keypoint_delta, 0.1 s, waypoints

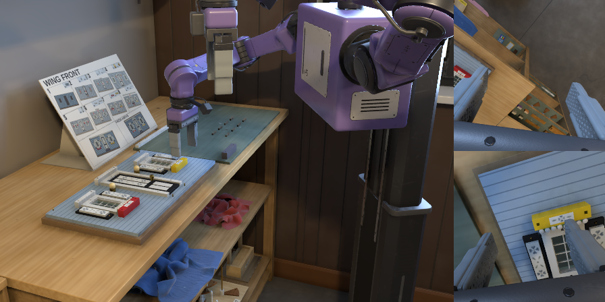R -128 524 1345, 0 100 0, -44 0 -90, 81. L -15 204 846, 0 100 0, 15 0 -99, 94. Base. Camera 600, 0 37 93, 100 1 0

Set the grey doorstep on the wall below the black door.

R510500507484500465515500533 L499500499 B500500500
